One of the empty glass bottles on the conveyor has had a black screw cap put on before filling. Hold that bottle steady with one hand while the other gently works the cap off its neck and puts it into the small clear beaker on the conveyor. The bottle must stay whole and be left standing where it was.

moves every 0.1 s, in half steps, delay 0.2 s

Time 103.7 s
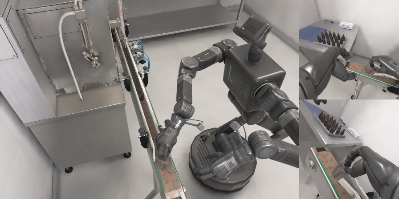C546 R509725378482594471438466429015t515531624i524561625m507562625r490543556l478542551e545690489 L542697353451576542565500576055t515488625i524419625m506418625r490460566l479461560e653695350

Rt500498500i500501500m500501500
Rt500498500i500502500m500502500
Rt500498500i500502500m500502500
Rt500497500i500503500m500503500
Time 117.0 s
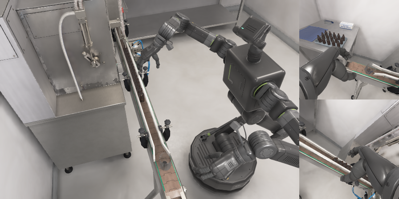C546 R493693494500600500403500475080t515499625i523593626m506594626r490540566l478540559e540669572 L542697353451576542565500576055t515488625i524419625m506418625r490460566l479461560e653695350

done
